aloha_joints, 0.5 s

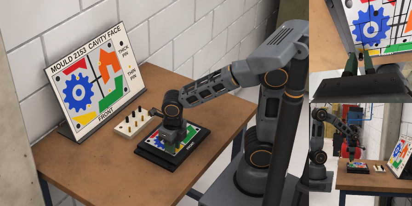R joints -28 -7 131 0 56 28, 324 143 69, 1 1 -100, 0 -100 -1, 19. Torso joints 384. Base. Camera -335 1098 1165, 48 -63 -62, -80 -60 -2
[-0.497, -0.122, 2.282, 0.001, 0.972, 0.496, 0.21, 0.384, 0.000, 0.000, 0.000]

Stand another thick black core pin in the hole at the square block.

[-0.378, -0.008, 2.060, 0.002, 1.081, 0.377, 0.27, 0.384, 0.000, 0.000, 0.000]
